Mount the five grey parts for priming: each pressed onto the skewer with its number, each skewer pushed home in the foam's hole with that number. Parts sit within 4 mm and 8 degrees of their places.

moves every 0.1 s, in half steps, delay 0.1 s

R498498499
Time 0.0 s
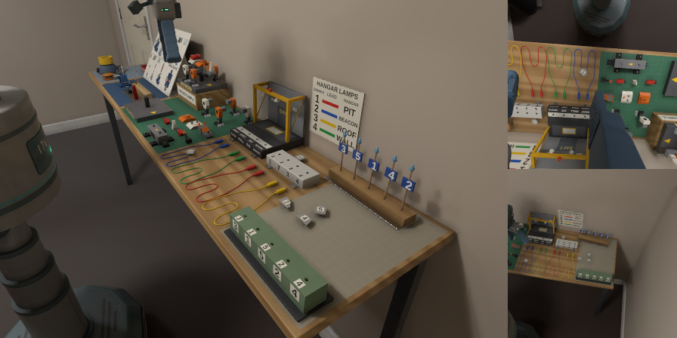C531 R441554482501600500465500594090e374429447

B502498500
B508492499
B517484497
B525476495
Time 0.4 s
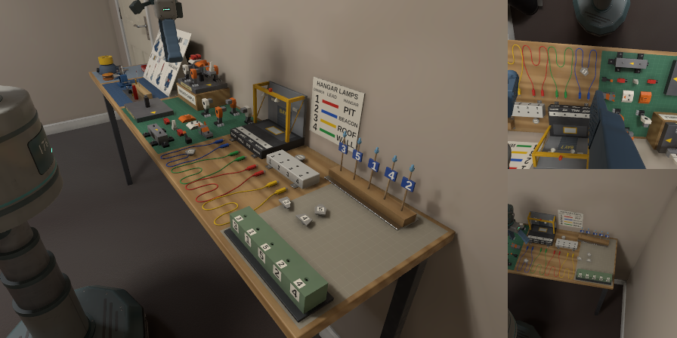C531 R447554479501600499466501594090e379430446

B532469494
B538463493
R497496497 B542459493
B545455492
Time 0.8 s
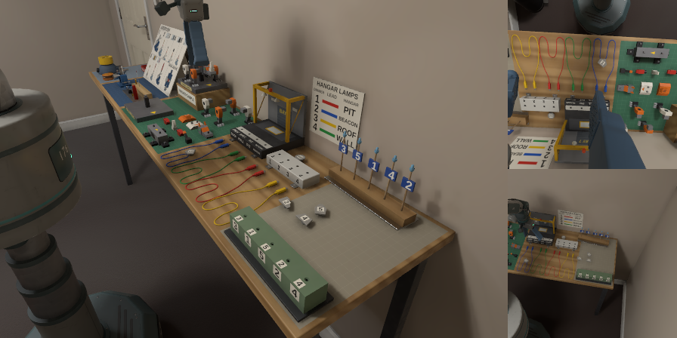C531 R466554468501600500467501595090e399430435

B548453492
B548453491
B547455491
B544457492
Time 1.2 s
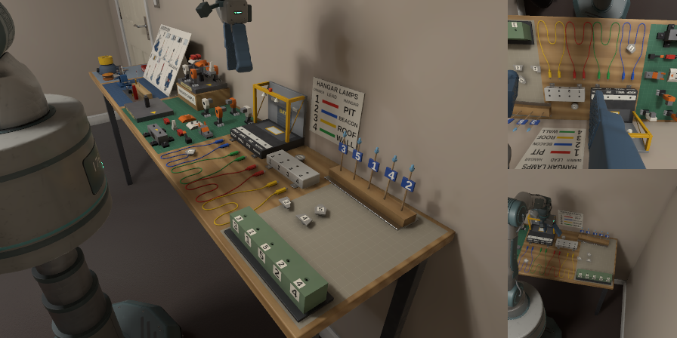C531 R493554452500600500470500595090e425429421

B540461493
B534466494
B528473495
B521480497
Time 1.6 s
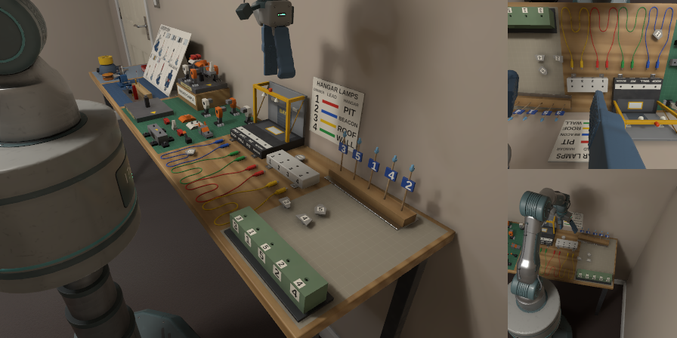C531 R513554440500600500472500596090e444429411

B512488498
hold
hold
hold
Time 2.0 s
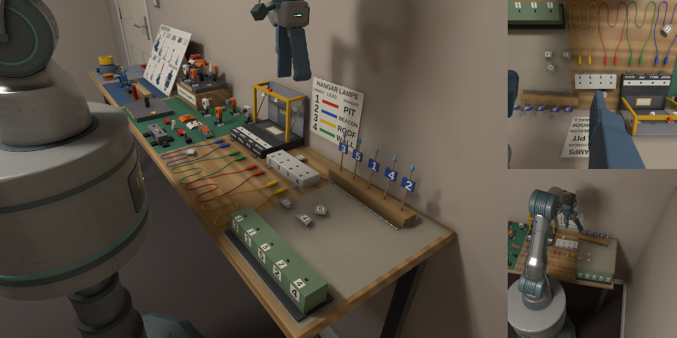C531 R517554438501600500472500596090e448429408

hold
hold
hold
hold
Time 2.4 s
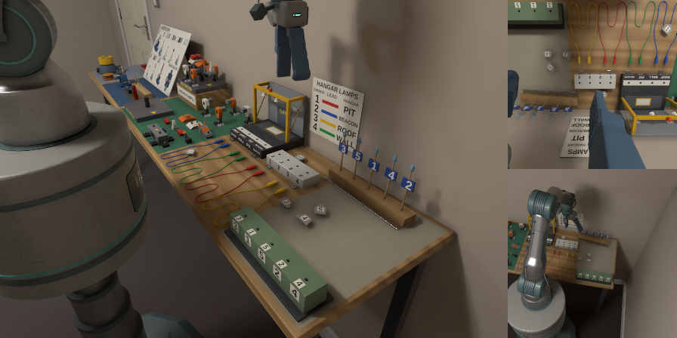C531 R517554438500600500472500596090e448429409

hold
E511500
E535500
E569500
E602500
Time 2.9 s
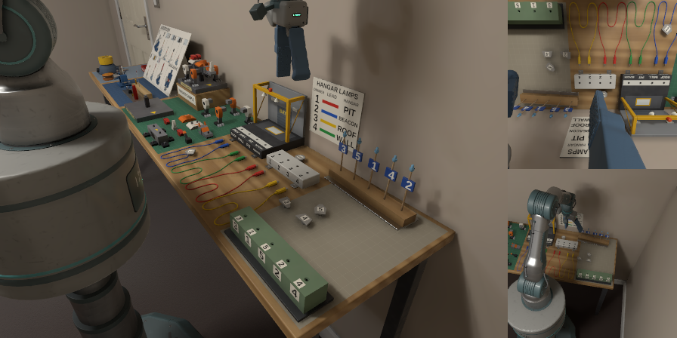C531 R517554438501600500472500596090e448429409

E627500
E639500
E637500
E621500
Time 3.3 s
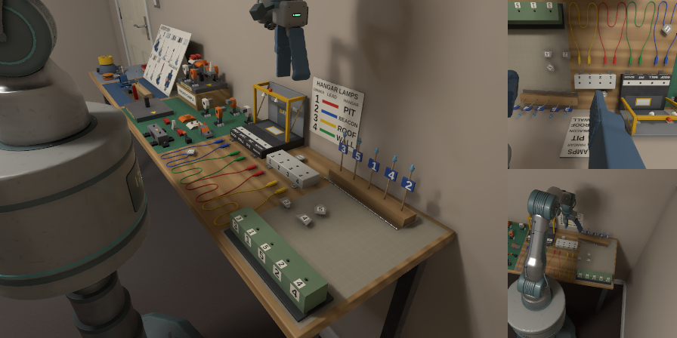C531 R517554438501600500472500596090e448429409

E593500
E557500
hold
hold
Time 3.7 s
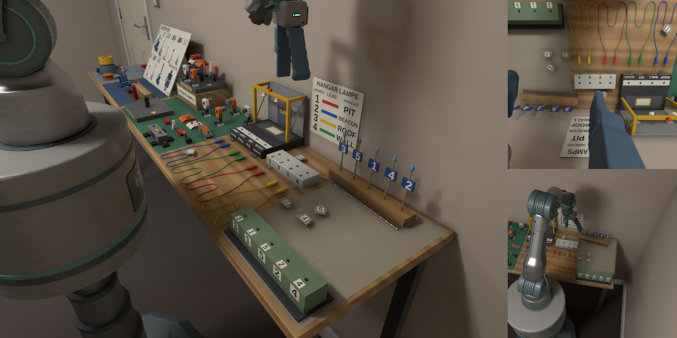C531 R517554438501600500472500596090e448429409

hold
hold
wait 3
R498506499e504510501
R498518499e504524501
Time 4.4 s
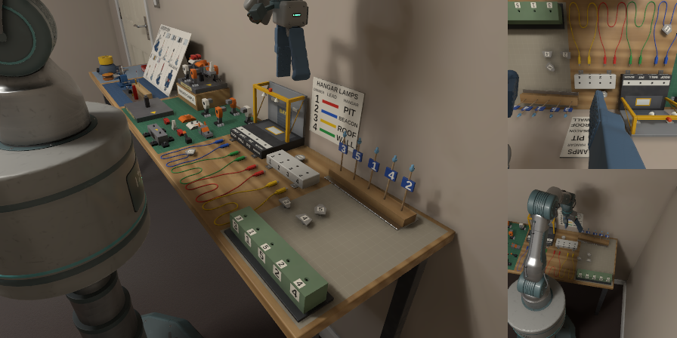C531 R517554438501600500472500596090e448430409

R499532498e504538501
R499542498e506546502
R498552499e509550505
R498552499e509548505
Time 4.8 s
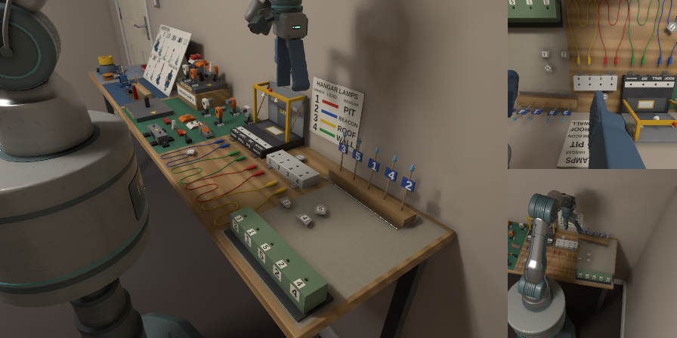C531 R517562438500600500472500596090e449439409

R498540499e504544501
R497536497e502542501
R497538497e504544501
R498540499e504544501
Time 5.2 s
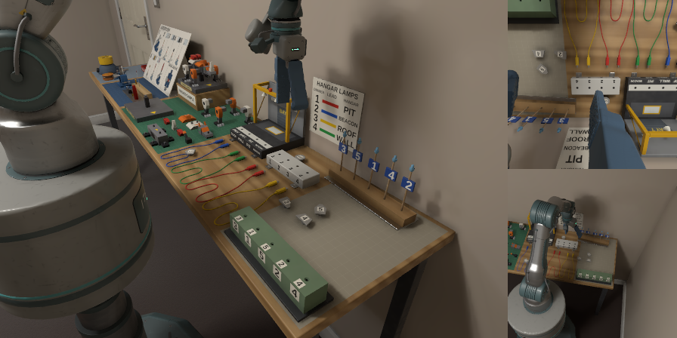C531 R517573438501600500472500596090e449448409

R500538500e504544501
R498536499e502544501
R499540498e504544501
R499536498e502542501
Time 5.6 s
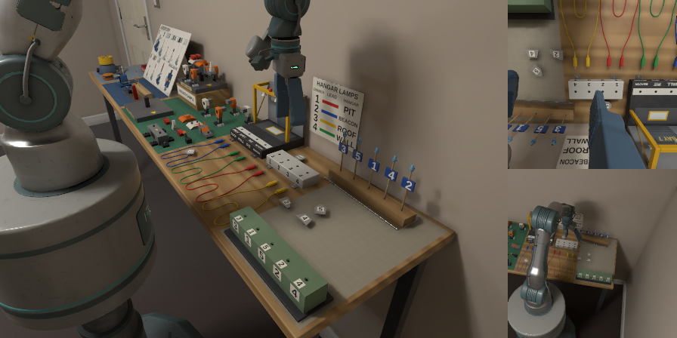C531 R517581438501600500472500596090e449457409

R498526499e498540499
R498512499e496526499
hold
hold
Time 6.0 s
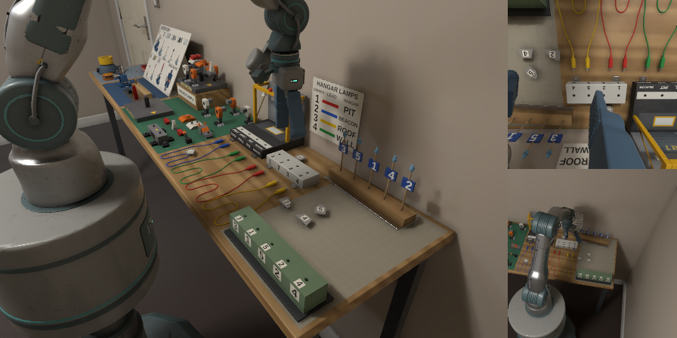C531 R517586438501600500472500596090e448462408

hold
hold
R506504516503494497460
R517512536508488494460
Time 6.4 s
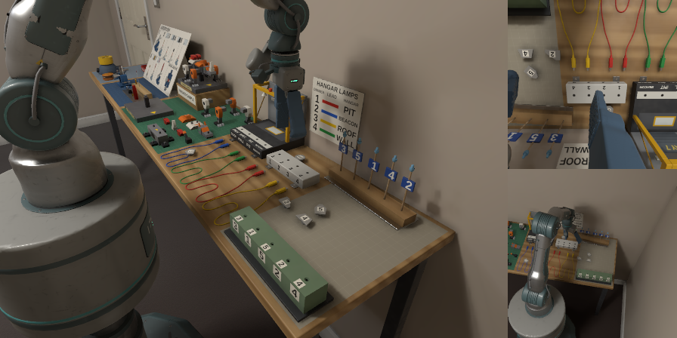C531 R518587439501600500470500596087e448462409

R527532554513484491460
R533550564517480489470
R533562569518476488500
R532564568519476487500
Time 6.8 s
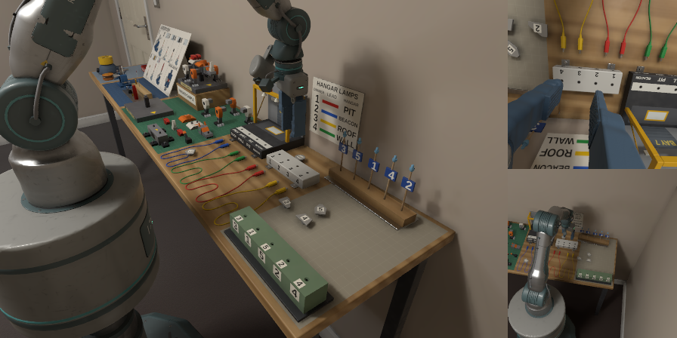C531 R523595451506599510459494591036e456468414

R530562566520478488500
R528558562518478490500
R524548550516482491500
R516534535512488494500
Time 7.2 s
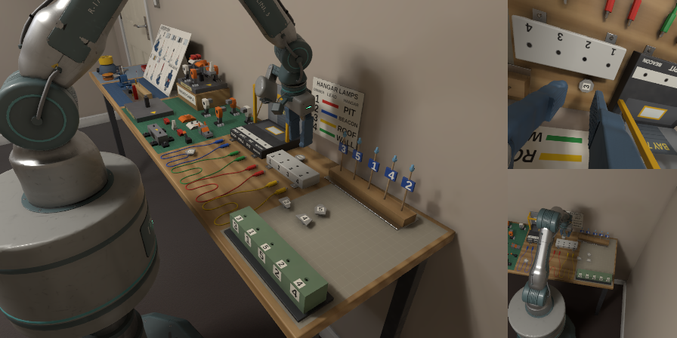C531 R530608464511597523444487582036e465477420

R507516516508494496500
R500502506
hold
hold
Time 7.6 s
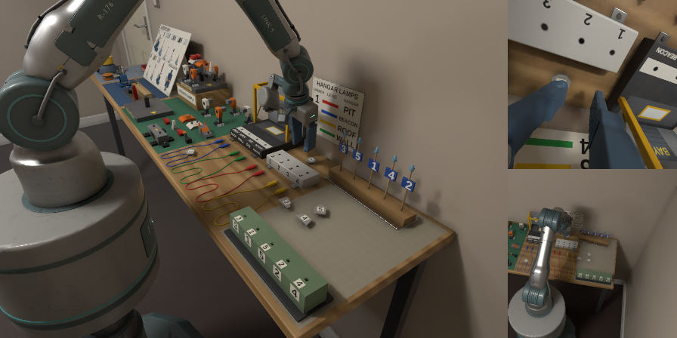C531 R532612468511595528440484579036e467479421

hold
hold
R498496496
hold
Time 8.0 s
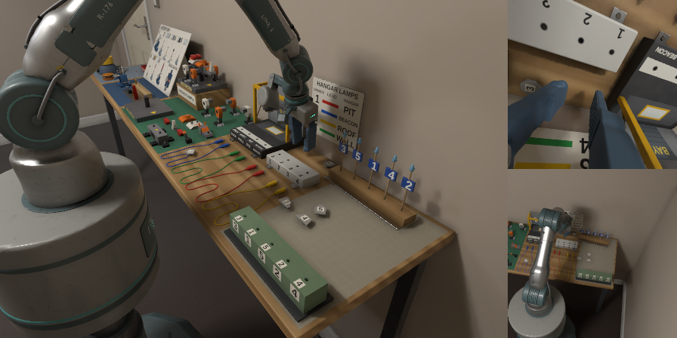C531 R532612468512595528440484579036e467479421

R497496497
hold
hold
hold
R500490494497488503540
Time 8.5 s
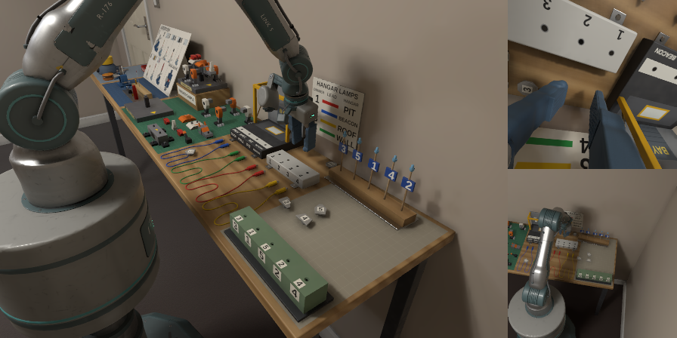C531 R531612468512595528440484579036e467479421

R502486489495476503540
R506494476490464505540
R509506469487456504540
R510514465485452504523
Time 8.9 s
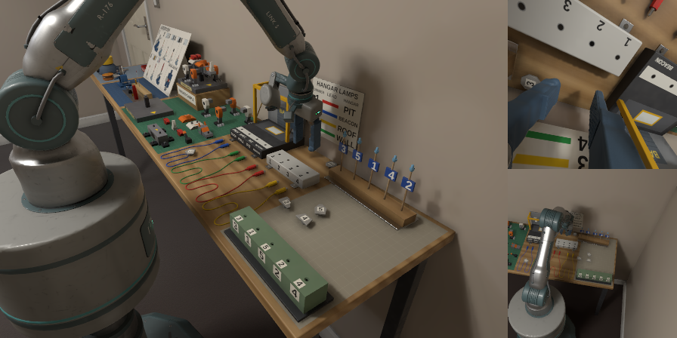C531 R532610464504597524426486566071e469481420

R510518466483452504500
R512522468483454503500
R511520471485456500500
R508516476489464498500
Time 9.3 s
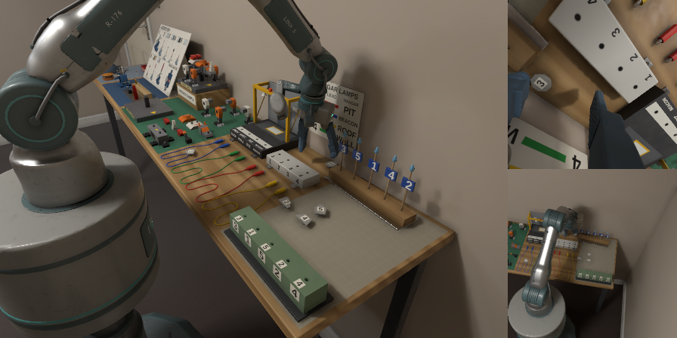C531 R535615458494599512408490537080e475487421

R504510484491476498500
R502504491496488499500
hold
hold
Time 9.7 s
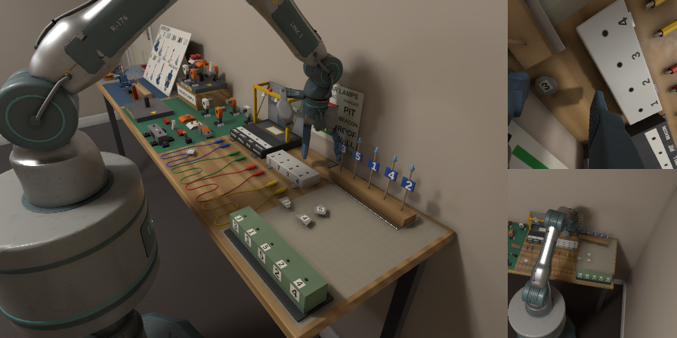C531 R537617455493600506403492523080e476489422

hold
R502508502
R507518503
R506522501
R504518499
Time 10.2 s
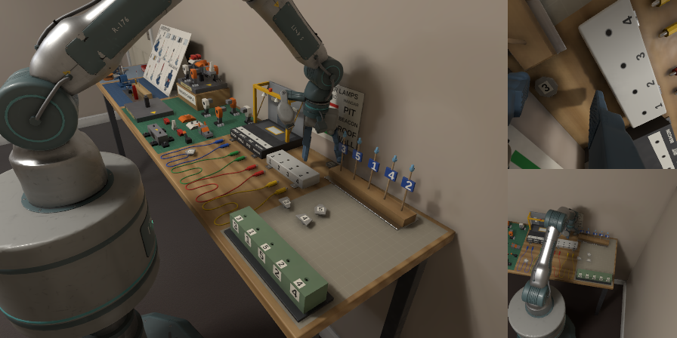C531 R538621455493600506403492523080e478492423

R502514498
R500512498
R500506498
R498502498
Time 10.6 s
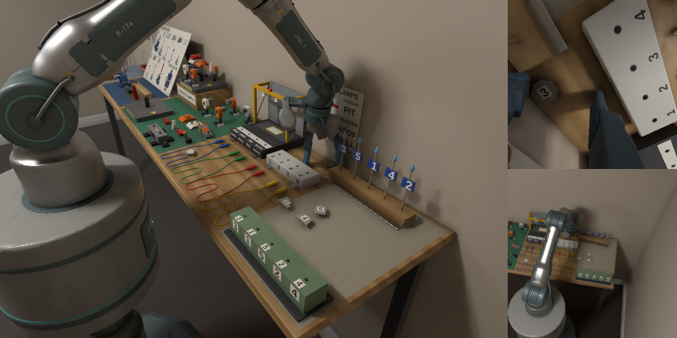C531 R538624455493600506403492523080e479494423

hold
hold
hold
R500498500500500500460
R500498500500500500460
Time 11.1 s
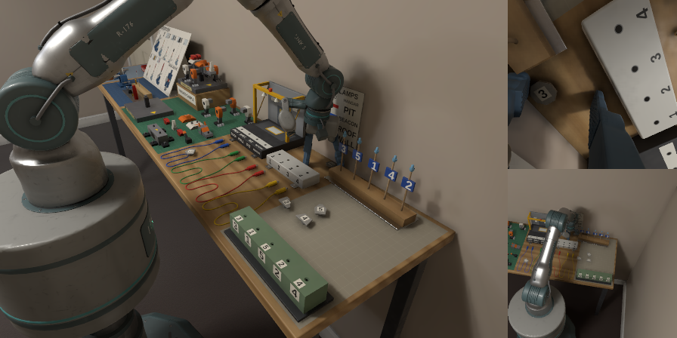C531 R538624455493600506403492523080e479494423

R498498498500500500460
hold
R498496498500500500468
hold
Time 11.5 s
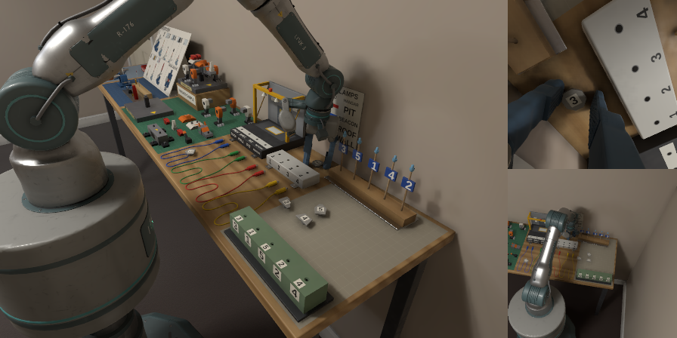C531 R538624455493600506403492523040e479494423

hold
hold
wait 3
R496496501
R492496503502500502500
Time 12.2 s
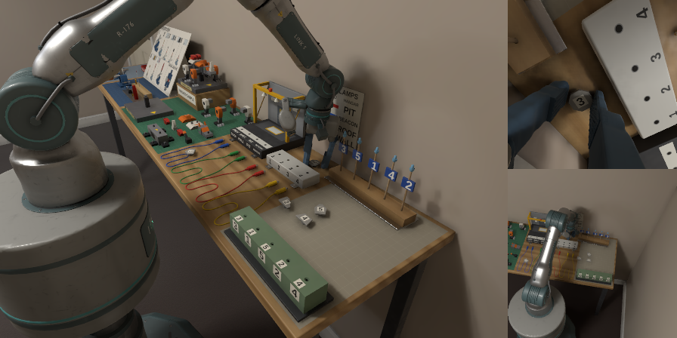C531 R538624455493600506403492523035e479494423

R491496506507500505500
R492496503509500507500
R492494503511502508500
R492494503509502507500
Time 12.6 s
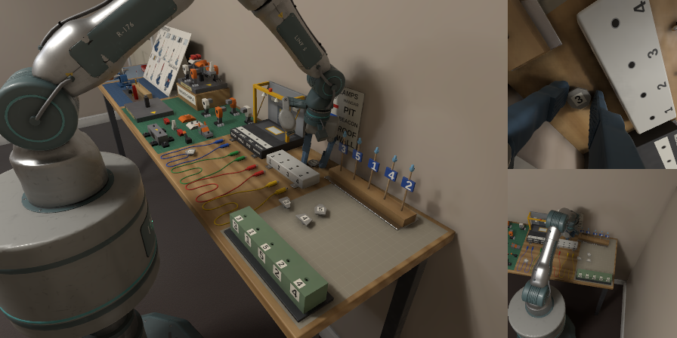C531 R536624457489599512404486523035e480494422

R496496501
hold
hold
R498498498500500500465
hold
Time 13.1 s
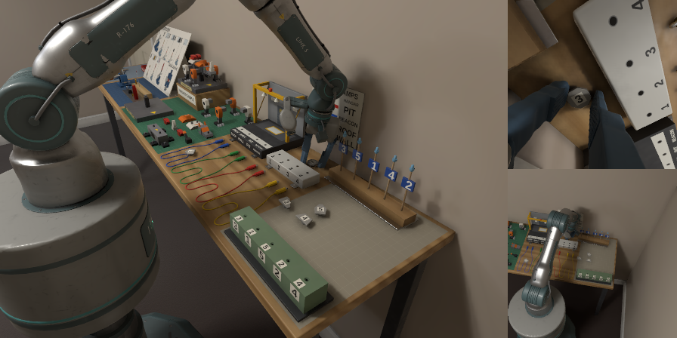C531 R536624457488598514404485523035e480494421

hold
hold
R500484500502502500500
R500460500502508500500
